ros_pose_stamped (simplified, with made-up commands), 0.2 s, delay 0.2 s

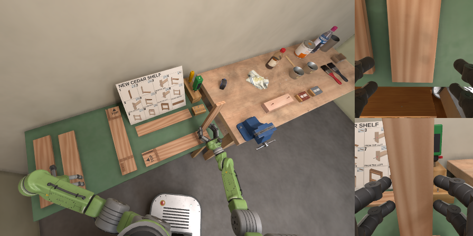R 613 -57 116, 87 50 -2, 50 -87 -3, 53, tips 18 -36 146, 18 33 147, -18 34 146, -18 -34 147. L 201 633 89, 0 0 -100, 49 -87 0, 101, tips 18 58 146, 18 -58 147, -18 -58 147, -18 58 147. Base. Camera 203 185 1035, 44 -6 -90, 9 -99 11
right_pose: {position: {x: 0.6129, y: -0.0574, z: 0.1164}, orientation: {x: -0.691, y: -0.173, z: -0.674, w: 0.193}}
right_gripper: {position: 0.0533}
right_thumb: {thumb_x: 0.0182, thumb_y: -0.0359, thumb_z: 0.1463}
right_index: {index_x: 0.0184, index_y: 0.0334, index_z: 0.1467}
right_middle: {middle_x: -0.0184, middle_y: 0.0343, middle_z: 0.1462}
right_ring: {ring_x: -0.0184, ring_y: -0.0344, ring_z: 0.1466}
left_pose: {position: {x: 0.2011, y: 0.6328, z: 0.0888}, orientation: {x: 0.968, y: 0.251, z: -0.001, w: 0.001}}
left_gripper: {position: 0.1007}
left_thumb: {thumb_x: 0.0184, thumb_y: 0.0584, thumb_z: 0.1464}
left_index: {index_x: 0.0184, index_y: -0.0583, index_z: 0.1465}
left_middle: {middle_x: -0.0184, middle_y: -0.0583, middle_z: 0.1465}
left_ring: {ring_x: -0.0184, ring_y: 0.0583, ring_z: 0.1465}
base: {forward: 0.0000, left: 0.0000, turn_left: 0.000}

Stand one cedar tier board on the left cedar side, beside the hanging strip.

right_pose: {position: {x: 0.6050, y: -0.0627, z: 0.1169}, orientation: {x: -0.691, y: -0.173, z: -0.675, w: 0.193}}
right_gripper: {position: 0.0592}
right_thumb: {thumb_x: 0.0182, thumb_y: -0.0388, thumb_z: 0.1463}
right_index: {index_x: 0.0184, index_y: 0.0386, index_z: 0.1467}
right_middle: {middle_x: -0.0184, middle_y: 0.0383, middle_z: 0.1462}
right_ring: {ring_x: -0.0184, ring_y: -0.0385, ring_z: 0.1465}
left_pose: {position: {x: 0.2013, y: 0.6328, z: 0.0887}, orientation: {x: 0.968, y: 0.251, z: 0.000, w: 0.001}}
left_gripper: {position: 0.1014}
left_thumb: {thumb_x: 0.0184, thumb_y: 0.0585, thumb_z: 0.1463}
left_index: {index_x: 0.0184, index_y: -0.0588, index_z: 0.1467}
left_middle: {middle_x: -0.0184, middle_y: -0.0588, middle_z: 0.1467}
left_ring: {ring_x: -0.0184, ring_y: 0.0589, ring_z: 0.1467}
base: {forward: 0.0001, left: 0.0001, turn_left: 0.000}
